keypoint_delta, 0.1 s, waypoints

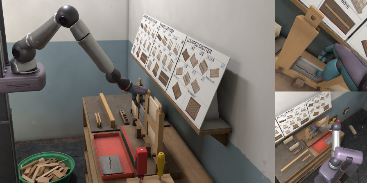R 46 659 1566, 24 97 5, 94 -24 23, 32, tips 15 23 124, 23 71 125, 6 70 125, -10 40 66, -21 39 60. Camera 1653, 1 35 94, 100 -3 0

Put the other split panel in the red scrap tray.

R499530499508499504495502501t500504499i500498500m500497499r500500498l500500499
